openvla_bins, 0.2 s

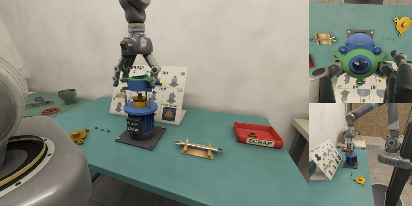R -58 -82 588, 2 93 37, -92 -13 38, 75, tips 0 -52 176, 30 94 176, 0 46 178, -30 103 174. Camera 371, -2 -93 -36

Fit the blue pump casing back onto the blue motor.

128 129 128 128 128 128 100 128 128 128 128 128 128 128 128 128 128 128 128
